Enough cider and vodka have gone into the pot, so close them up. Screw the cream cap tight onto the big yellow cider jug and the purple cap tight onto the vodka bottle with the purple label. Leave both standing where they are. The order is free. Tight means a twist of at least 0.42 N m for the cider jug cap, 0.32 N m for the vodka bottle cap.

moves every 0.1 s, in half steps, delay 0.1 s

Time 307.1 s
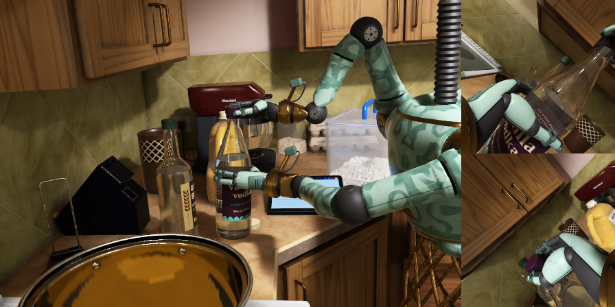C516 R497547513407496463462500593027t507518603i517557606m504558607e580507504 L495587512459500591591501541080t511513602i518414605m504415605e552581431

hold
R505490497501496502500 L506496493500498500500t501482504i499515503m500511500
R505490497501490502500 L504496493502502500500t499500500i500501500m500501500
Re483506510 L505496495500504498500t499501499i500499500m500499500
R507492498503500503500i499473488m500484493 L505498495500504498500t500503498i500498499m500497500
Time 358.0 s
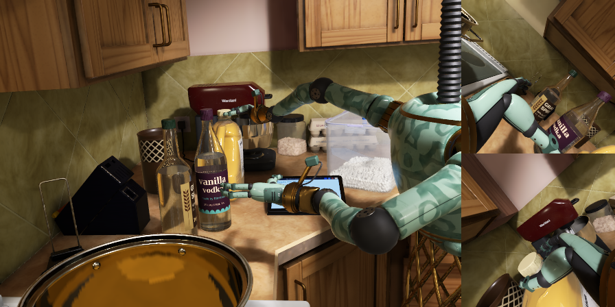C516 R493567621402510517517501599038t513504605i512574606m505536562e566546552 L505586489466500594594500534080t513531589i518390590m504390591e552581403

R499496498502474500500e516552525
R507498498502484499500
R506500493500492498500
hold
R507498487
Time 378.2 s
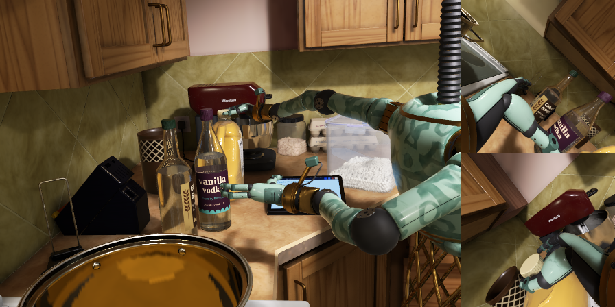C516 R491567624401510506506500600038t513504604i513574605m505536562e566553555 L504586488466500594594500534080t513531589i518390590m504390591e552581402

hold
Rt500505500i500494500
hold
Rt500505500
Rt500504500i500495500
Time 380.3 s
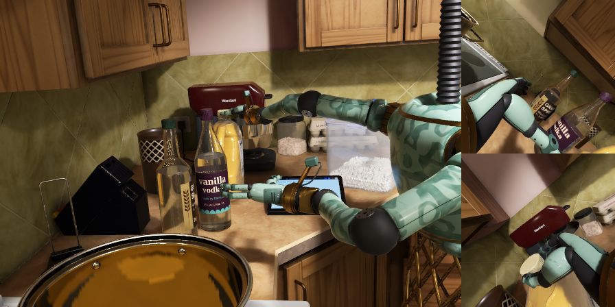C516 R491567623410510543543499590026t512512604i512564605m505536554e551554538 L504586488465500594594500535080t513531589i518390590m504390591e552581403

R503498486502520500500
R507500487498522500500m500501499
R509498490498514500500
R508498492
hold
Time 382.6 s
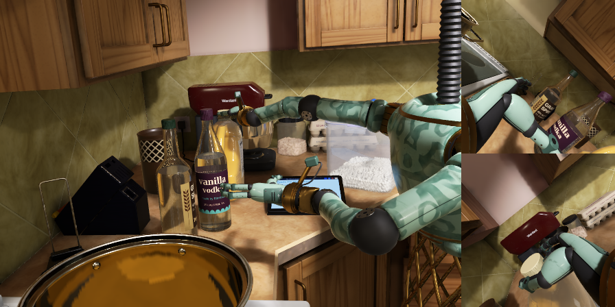C516 R490567622418510556556500583039t513504604i513574605m505536562e553554541 L504586488466500594594500534080t513531589i518390590m504390591e552581403

R511496490500498500500
R513496489502484500500
R516496492501472502500
R521498499498470500500
R518500502498468500500
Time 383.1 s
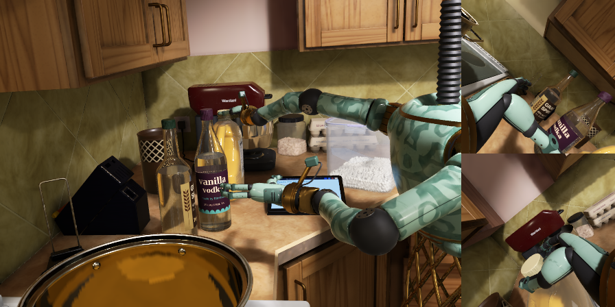C516 R491566622411510544544499590039t513504604i513574605m505536562e555548541 L504586488466500594594500534080t513531589i518390590m504390591e552581403

R514502501498466500500
R508500500500464500500
R500500498500466500500e537526542
R497496497502472500500
R494496492502476499500
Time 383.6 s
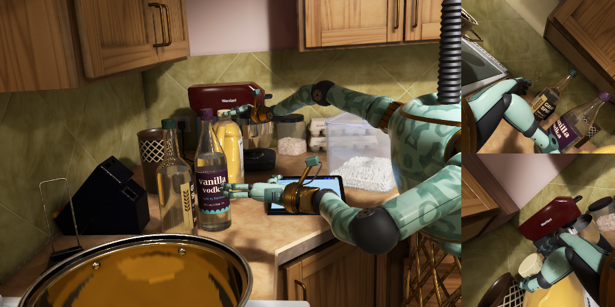C516 R492567623402510517517501599039t513504604i513574605m505536562e565547552 L505586489466500594594500534080t513531589i518390590m504390591e552581403

R503496497502482499500
hold
R510498492
hold
hold
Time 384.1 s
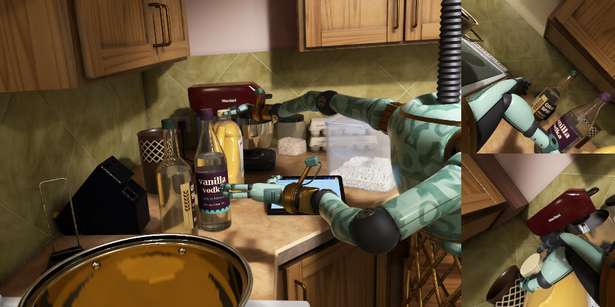C516 R491567624401510505505500600039t513504604i513574605m505536562e568554556 L504586488466500594594500534080t513531589i518390590m504390591e552581402

Rt500505500i500495500
hold
Ri500495500
Rt500504500i500495500
Ri500495500
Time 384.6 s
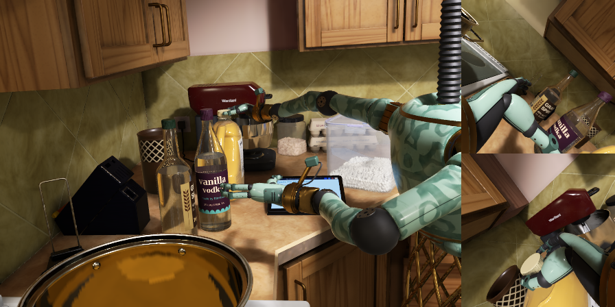C516 R491567624401510504505500600032t513508604i513569605m505536562e568554556 L504586488466500594594500534080t513531589i518390590m504390591e552581403

Rt500504500i500495500
Rt500504500i500495500
Rt500503500i500496500
Rt501518497i502482496m500500499
Rt503533491i504468489m500500497
R507498489500504500500t504539486i506462484
R505504489500512500500i506464485m500500497
R505510489500520500500t505541485i507462484m500500497
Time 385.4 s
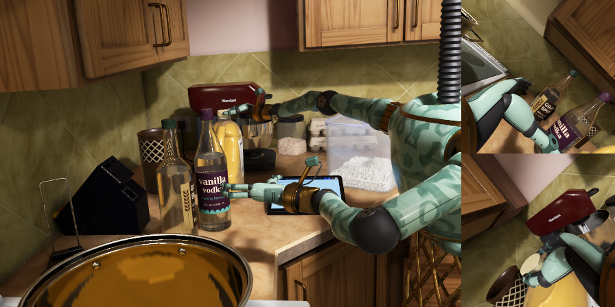C516 R491567624401510507507500600024t512513604i512563605m505536559e567553555 L505586488466500594594500534080t513531589i518390590m504390591e552581402

R502516492500526500500t504540485i507462483
R501518496499528498500m500500497
R501518496499526498500
R500516498499522498500
R502514499499520498500m500500498
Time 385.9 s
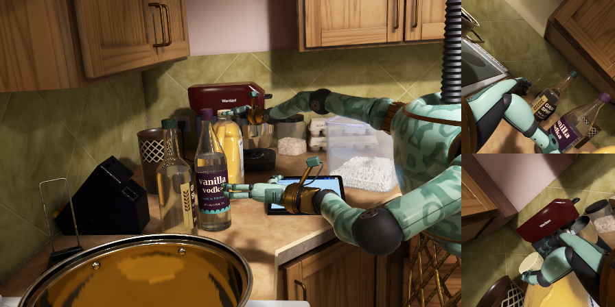C516 R491568623405509529529499596024t516513605i514564605m505536556e558553547 L505586488466500594594500534080t513531589i518390590m504390591e552581403

R502514499496520499500
R500512498496520499500
R500512498499520498500
R502514500499514498500t500539485m500501499
hold
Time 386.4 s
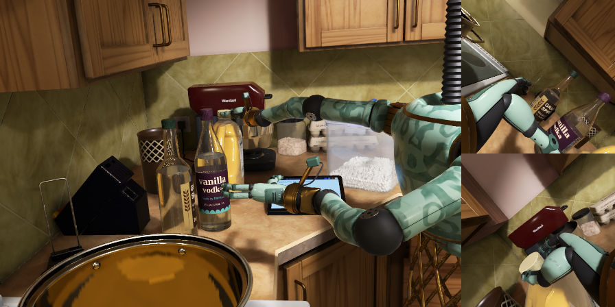C516 R491568622411509544544499590024t515514604i514564606m505536554e554556543 L505586487466500594594500534080t513531589i518390590m504390591e552581403

hold
Ri504460482m500501499
hold
R500512502498510500500
R500514500498518500500
R502514500498516500500
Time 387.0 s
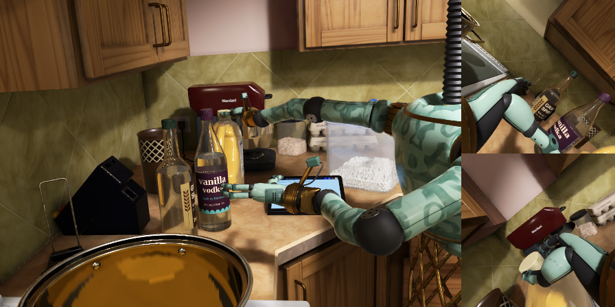C516 R491568622412509547547499588024t515514604i515565606m505538552e555558544 L505586487466500594594500534080t513531589i518390590m504390591e552581403

hold
R501514504499506498500
R500514506
hold
hold
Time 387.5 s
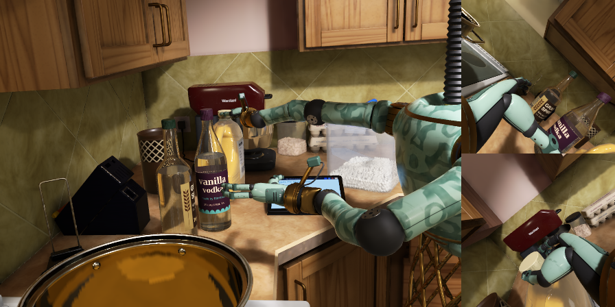C516 R491568621414509551551499586024t515514604i515565606m505538552e555559544 L505586487466499594594500534080t513531589i518390590m504390591e552581404

R498510508498500500500t499533489i502464486
R502502507498498500500t499515498i500484497
R503498505499498498500t500499500i500501500
R505494503500498500500t501499500i500503500
R508492500500498500500t501499499i501504500
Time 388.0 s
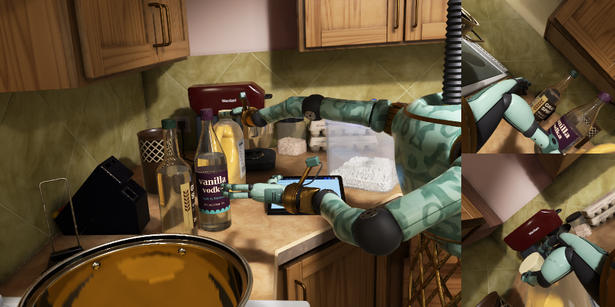C516 R491568621413511549549500587028t515511604i515565606m505538552e553553541 L504586488466500594594500534080t513531589i518390590m504390591e551581404

R512494495t501498500i501504500
R524492487t500491500i499510500m500499504
R538488479t499486500i498513500m500498506
R551484469t498488500i498509500m500499507
R561482464t498495500i498504499m500500505 L505498495
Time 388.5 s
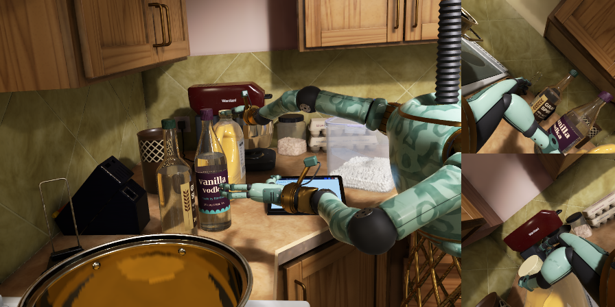C516 R495566620413511548549500587045t514500604i514578606m505536557e552542535 L504586489466500594594500534080t513531589i518390590m504390591e552581403

R561482464t499501500m500500504
R556484467m500500503
R548484473
R543484478
R536484480
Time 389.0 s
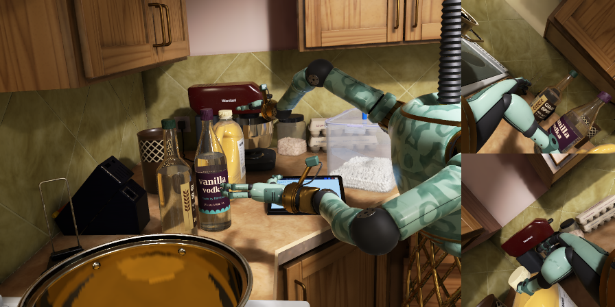C516 R509561612413510548548500588047t513499604i513579605m505536562e559527530 L504586488466500594594500534080t513531589i518390590m504390591e552581403

R529486483
R524488485
R519492490
R510496494
R505498497
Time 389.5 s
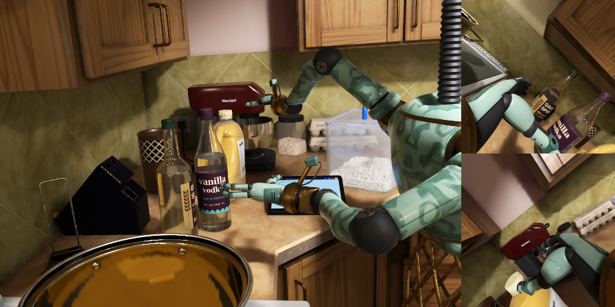C516 R515558609413511548548500587047t513499604i513579605m505536562e562523529 L504586488466500594594500534080t513531589i518390590m504390591e552581403

hold
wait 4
R502496499
hold
hold
R505500497
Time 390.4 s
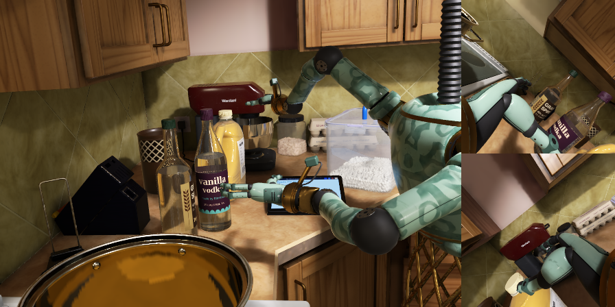C516 R515558609413511548549500587047t513499604i513579605m505536562e562523529 L504586488466500594594500534080t513531589i518390590m504390591e552581403

hold
hold
hold
hold
hold
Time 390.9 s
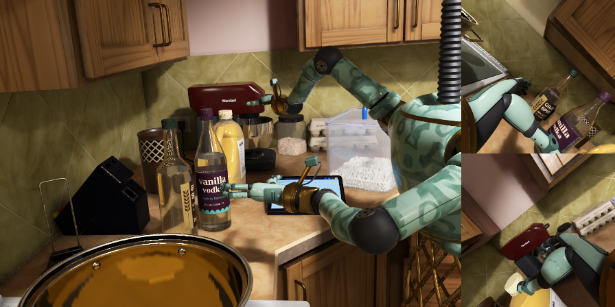C516 R515558609413511548549500587047t513499604i513579605m505536562e562523529 L504586488466500594594500534080t513531589i518390590m504390591e552581403

hold
hold
hold
hold
hold
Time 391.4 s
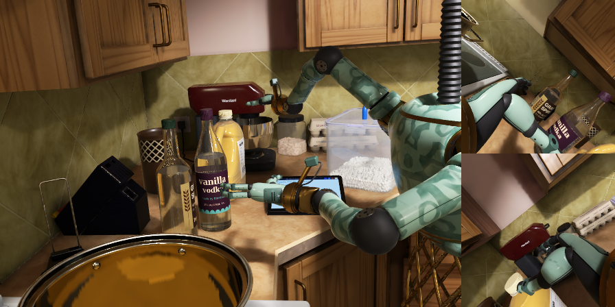C516 R515558609413511548549500587047t513499604i513579605m505536562e562523529 L504586488466500594594500534080t513531589i518390590m504390591e552581403

done
